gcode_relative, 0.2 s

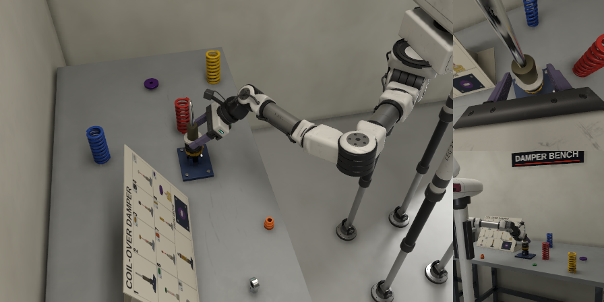R 847 -145 910, 76 -18 -63, -23 -97 1, 72. Base. Camera 1057 861 1937, -20 -65 -73, -95 30 0

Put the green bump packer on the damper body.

G91 G1 X-17.7 Y2.3 Z7.7
